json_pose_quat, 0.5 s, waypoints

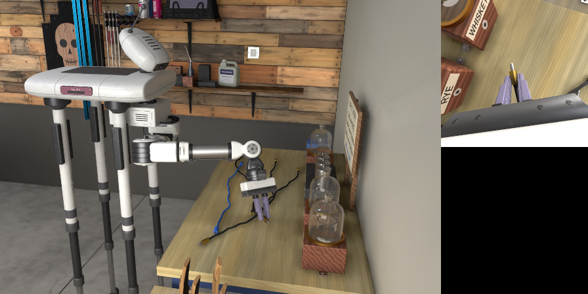R 713 -378 76, 27 -37 -89, -82 -58 -1, 14. Base. Camera 822 -1597 728, -20 93 -32, 98 21 1
{"arm": {"position": [0.713, -0.378, 0.076], "rotation": [0.104, 0.863, -0.448, 0.208], "gripper": 0.014}, "base": [0.000, 0.000, 0.000]}

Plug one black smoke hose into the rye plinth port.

{"arm": {"position": [0.743, -0.317, 0.069], "rotation": [0.039, 0.956, -0.177, 0.231], "gripper": 0.000}}
